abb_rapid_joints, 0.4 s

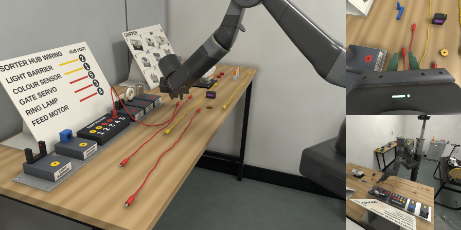R joints -33 62 75 -63 49 -61, 707 212 50, 54 -45 -71, -64 -77 0, 28. Torso joints 460. Base. Camera -293 855 465, 78 -49 -39, -53 -85 0
MoveAbsJ [-33.5,62.0,74.5,-63.3,49.2,-60.6], vmax, fine, tool0;
g_MoveTo 27.6;
Set_torso [459.9];
Set_base [0.0,0.0,0.0];

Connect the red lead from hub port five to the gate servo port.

MoveAbsJ [-33.0,62.5,74.4,-63.8,48.5,-60.1], vmax, fine, tool0;
g_MoveTo 17.6;
Set_base [0.1,0.1,0.0];
